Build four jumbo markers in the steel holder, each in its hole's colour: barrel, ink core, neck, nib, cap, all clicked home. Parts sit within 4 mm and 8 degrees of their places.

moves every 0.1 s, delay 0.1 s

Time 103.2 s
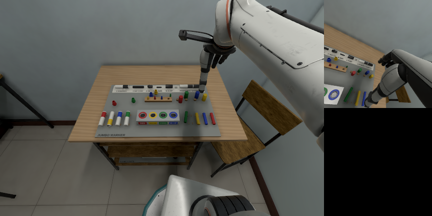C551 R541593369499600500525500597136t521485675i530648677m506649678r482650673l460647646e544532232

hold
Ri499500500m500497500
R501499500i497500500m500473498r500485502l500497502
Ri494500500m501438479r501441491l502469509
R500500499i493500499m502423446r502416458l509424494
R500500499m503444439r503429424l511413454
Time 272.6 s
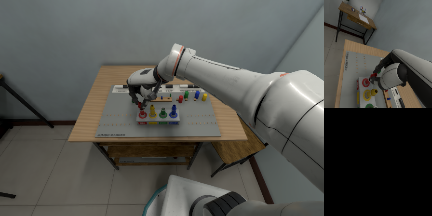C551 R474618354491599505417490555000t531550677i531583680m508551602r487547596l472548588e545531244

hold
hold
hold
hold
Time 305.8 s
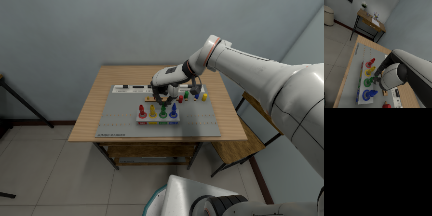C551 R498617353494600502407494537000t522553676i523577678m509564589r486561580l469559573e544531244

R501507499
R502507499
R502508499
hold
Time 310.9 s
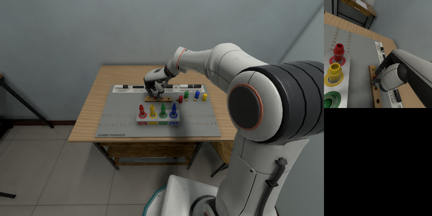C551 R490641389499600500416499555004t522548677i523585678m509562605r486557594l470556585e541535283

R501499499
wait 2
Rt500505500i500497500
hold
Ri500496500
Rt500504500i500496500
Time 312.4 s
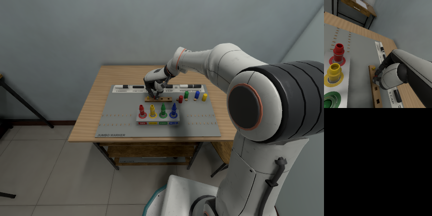C551 R490641389499600500416499555000t522554677i523580678m509562599r486557588l470556580e541535283

Rm500500496r499501496l500501497
R501495499
R501489499m500501497r500502498l500501498
R501480498
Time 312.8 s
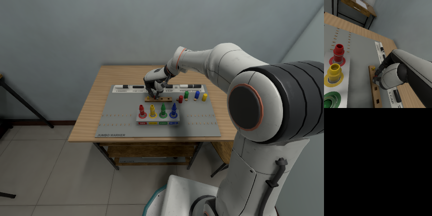C551 R490640389499600500416499555000t522554677i523580678m509562595r486558584l469558576e541535282

R500471495
R496464487
R491462476
R488464467
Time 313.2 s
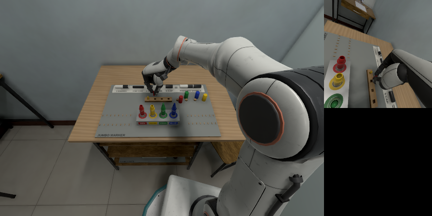C551 R489627386499600500417499555000t522554677i523580678m509563593r486559583l469558575e542533276

R486466461
R485470459
R484474458
R485480459499500500500
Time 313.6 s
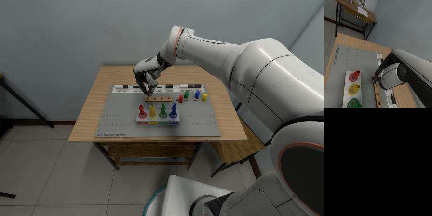C551 R479615368499600501417498555000t522554677i523580678m509563593r486559583l469558575e541531258

R487487464
R491495475
R495501486
R499504494
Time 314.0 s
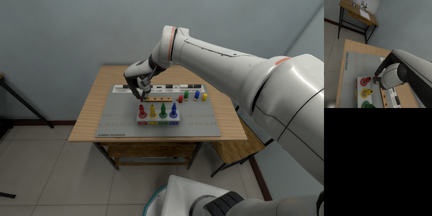C551 R474610355499600501417499555000t522554677i523580678m509563593r486559583l469558575e545531246

R500503497
hold
hold
hold
hold
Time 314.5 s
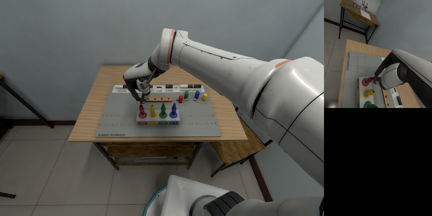C551 R473612353499600500417499555000t522554677i523580678m509563593r486559583l469558575e545531245

hold
hold
R501500500
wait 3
R501502498502500502500t502510497i501492497
R501505497503500504500t503516495i502486495m500500499r500501499
R501506497t503517494i503484494m500500498r500502498l500501498
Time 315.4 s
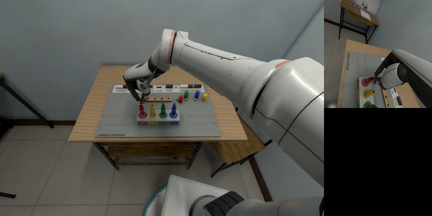C551 R473612353498600501417498555000t522554677i523580678m509563593r486559583l469558575e545531245

R501505499m500501497r499501497
R501505500500500501500t502517494m500501497r499501497l500501498
R501506499i502484494
R501508499
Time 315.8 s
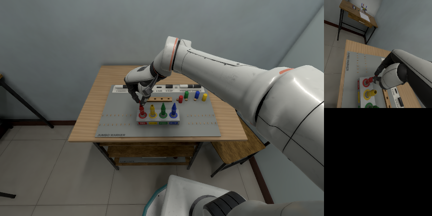C551 R473615353495600502417494555000t522555676i524580678m509564590r485560581l469559573e545531244

R501509499
R502509499
R502507499
R502507499
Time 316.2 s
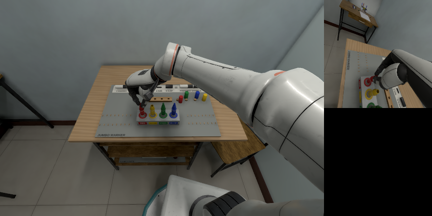C551 R473618353495600503417494555000t522556676i524580678m509564590r485561580l469559573e545531244

R502507499
hold
hold
R501505499
R500502499
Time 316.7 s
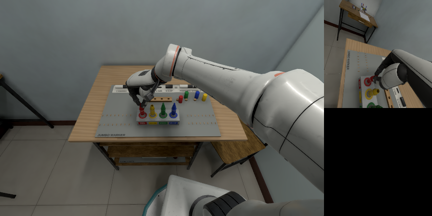C551 R473619353494600503417493555000t522556676i524580678m509564590r485561580l469559573e545531244

R500501499
R501500500
hold
hold
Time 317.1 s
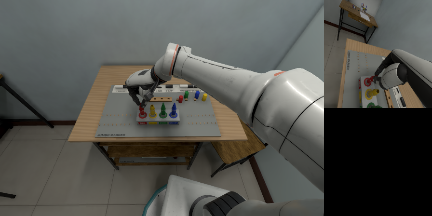C551 R473618353494600503417494555000t522556676i524580678m509564590r485561580l469559573e545531244

R501500499
hold
Rt502512496i501488496
Rt501504499i500496499
R501500500500499500500t500499500i500501500
Rt500499500
R501500499500501500500t500498500i500502500
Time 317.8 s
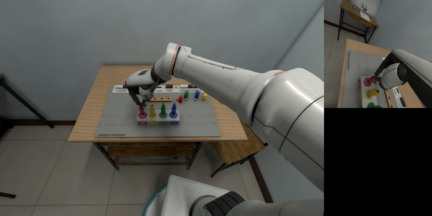C551 R473618353495600503416494555000t522554676i523581678m510564590r485561580l469559573e545531245

R501500499t500498500i500502500
Rt500498500i500503500
Ri500502500
Rt500497500i499501500m500497505r500499502l501498505
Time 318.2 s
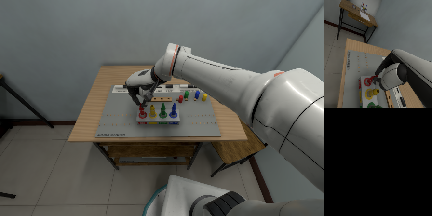C551 R473619353495600503417494555000t521552676i523583678m509564590r485561580l469559573e545531244

R501498500m500499505r500497509l500499505
R501493500m499499510r500498506l500499506
R502489503t500499500l500499503
R503488513m500500504r500500503l502497505
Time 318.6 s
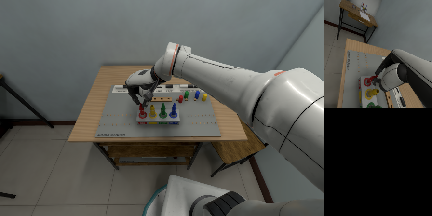C551 R473618353495600502417494555003t521549676i522584678m509562596r486558587l468558578e545531244

R504490524m500500503
R504499534m500500503r500500503l501499504
R505508540500500499500r500500503
R505515541500500499500i500501500m500500503r500500503
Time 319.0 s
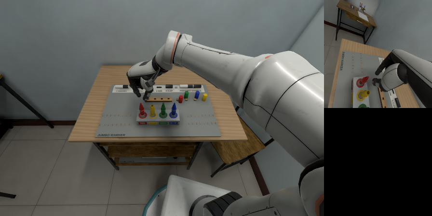C551 R474614363495600502417494555003t521549676i522584678m509562602r486558590l470555583e542531252

R505520539500500499500m500500503l501500501
R505525536500500499500r500499502
R504528532500500499500
R503528523500500499500
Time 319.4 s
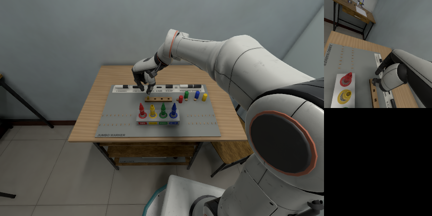C551 R476621378497600501417497555003t521549676i523585678m509562605r486558593l470555584e537533270

R502525513500500499500
R501517506
R500509502
R500503499
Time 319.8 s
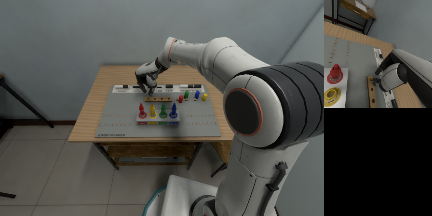C551 R481632389499600499416499555003t521549676i523585678m509562605r486557594l470555585e539535281

hold
R501500499
hold
hold
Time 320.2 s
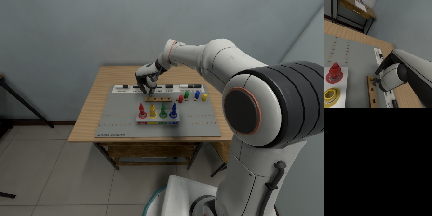C551 R477635388498600500416499555003t521549676i523585678m509562605r486557594l470555585e535537280

hold
hold
hold
R500499498
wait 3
R500502499
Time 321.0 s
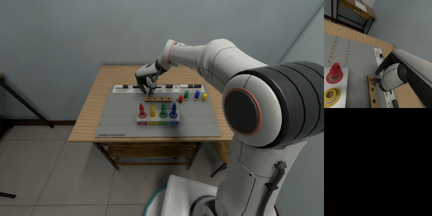C551 R481634389498600500416499555003t521549676i523585678m509562605r486557594l470555585e539535281

R500506498
R501511498
R501513498
R501512498
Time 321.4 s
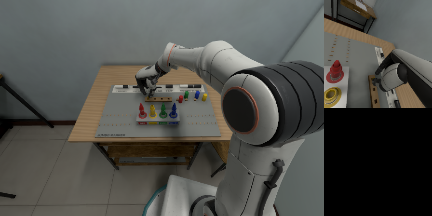C551 R477639387499600500417499555003t521549676i523585678m509562605r486557594l470555585e535537280

R500507499
R501503499
R501501499
hold
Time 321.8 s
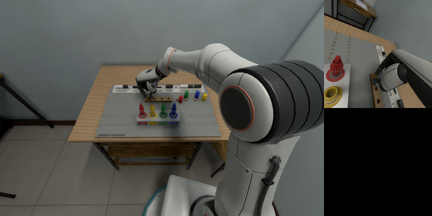C551 R481641389499600500416499555003t521549676i523585678m509562605r486557594l470555585e538536283

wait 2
Rt500504500i500496500
hold
Rt500504500i500496500
Rt500504500i500496500
Rt500504500i500496500
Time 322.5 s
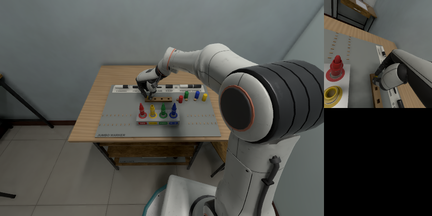C551 R480641389498600500416499555000t521552676i523582678m509562605r486557594l470555585e538536283

Rt500501500i500499500
Rt501504498i501496498m500500498r500501498l500500498
Rt501505498i501495498m500499495r500500496l501500496
Rt501506498i501494498r500500496
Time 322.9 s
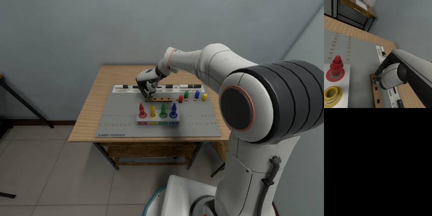C551 R477642387498600500417499555000t521553677i523580678m509562605r486557593l470555584e534537281

Rm500500495r500500496l501501496
Rm500500495r500500496l501501496
Rr500501496
Rm500500496r500501496l500501497
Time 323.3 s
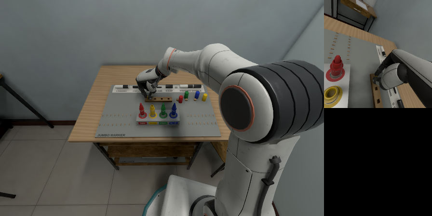C551 R480641389498600500416499555000t522554676i523579678m509562599r486557588l470556579e538536283

R500496499
R501490499m500501497r500501498l500501498
R501480498m500501497r499502498
R502471496
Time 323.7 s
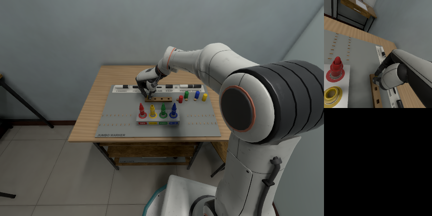C551 R480639389498600500416499555000t522554676i523579678m509562595r486558584l470557576e538536283

R503465488
R506463477
R509464467
R510466462
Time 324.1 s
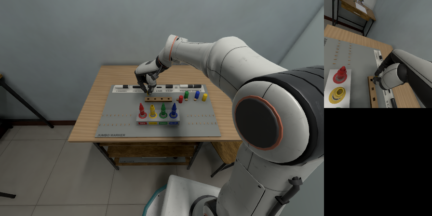C551 R482625384498600500417498555000t522554676i523579678m509563593r486559583l469558575e541532274

R510471460499500499500
R510474458
R510479459
R509487464
